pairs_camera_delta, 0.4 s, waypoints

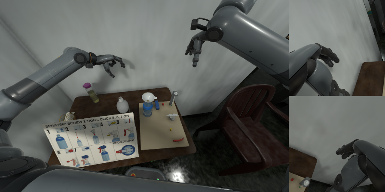R 232 -187 470, 0 67 74, 9 -74 67, 96, tips 17 -13 122, 29 106 123, 6 107 125, -18 107 121. L -164 -158 591, 39 50 77, -60 77 -19, 72, tips 16 -2 123, 28 -91 125, 6 -91 125, -13 -40 66. Base. Head 6 49. Camera 681, 0 -66 -75

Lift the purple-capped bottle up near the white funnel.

R: position x=+0 y=+0 z=+0 thumb thumb_x=+0 thumb_y=+0 thumb_z=+0 index index_x=+0 index_y=+0 index_z=+0 middle middle_x=+0 middle_y=+0 middle_z=+0 ring ring_x=+0 ring_y=+0 ring_z=+0 | L: position x=-69 y=+7 z=+24 rotation rx=-5.8 ry=-18.4 rz=-15.4 grip=-1 thumb thumb_x=+0 thumb_y=+0 thumb_z=+0 index index_x=+0 index_y=+0 index_z=+0 middle middle_x=+0 middle_y=+1 middle_z=+0 ring ring_x=+0 ring_y=+0 ring_z=+0 | base forward=+0 left=+0 turn_left=+0.0 | head pan=+0.1 tilt=-0.1
